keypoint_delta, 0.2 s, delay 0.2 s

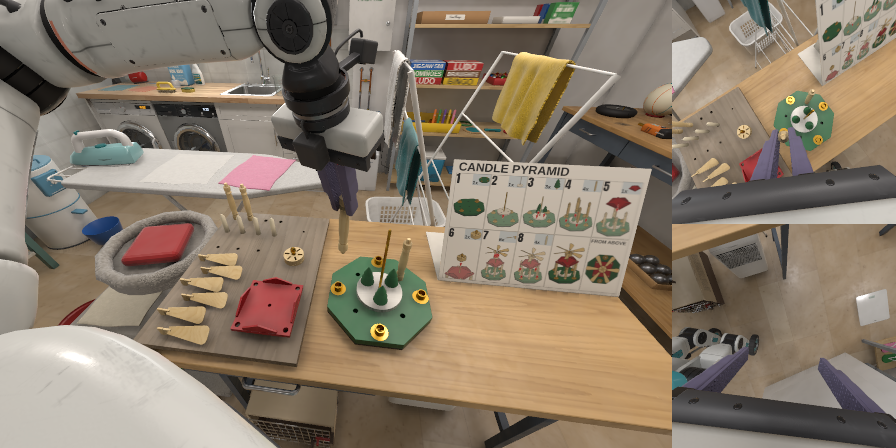R 471 379 -194, 0 100 0, 86 0 -51, 128. L 14 233 342, 18 94 29, 85 1 -53, 17. Base. Head 31 39. Camera 511, 0 63 78, 100 0 0

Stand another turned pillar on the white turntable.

R500500500500500500500501500 L591545457489501504518501488 B500500500 E499500
